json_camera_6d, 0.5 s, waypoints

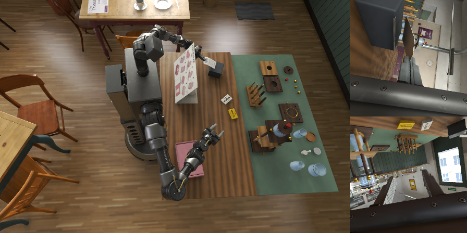R 291 83 1285, 66 -47 59, -70 -67 25, 56. L 256 -496 1676, 67 70 -22, 6 -35 -93, 0. Base. Camera 2249, 4 -38 -92
{"right": {"position": [0.291, 0.083, 1.285], "rotation": [-0.282, 0.574, 0.769, -0.700, -0.671, 0.245], "gripper": 0.056}, "left": {"position": [0.256, -0.496, 1.676], "rotation": [0.736, -0.616, 0.282, 0.064, -0.352, -0.934], "gripper": 0.000}, "base": [0.000, 0.000, 0.000]}

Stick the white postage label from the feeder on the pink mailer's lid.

{"right": {"position": [0.291, 0.083, 1.285], "rotation": [-0.281, 0.574, 0.769, -0.700, -0.671, 0.245], "gripper": 0.056}, "left": {"position": [0.204, -0.608, 1.533], "rotation": [0.733, -0.608, 0.304, 0.024, -0.424, -0.906], "gripper": 0.000}, "base": [0.000, 0.000, 0.000]}
